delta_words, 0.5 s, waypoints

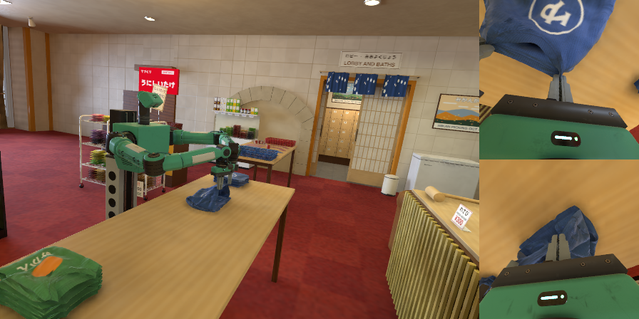R -68 463 1431, 0 100 0, -71 0 -71, 3. L -16 463 1557, 0 100 1, 10 -1 100, 3. Base. Camera 593, 2 20 98, 100 -10 0

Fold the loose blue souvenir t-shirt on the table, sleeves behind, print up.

R up 50 ccw 1 close 1 L up 50 tipaway 0 close 1 B500500500
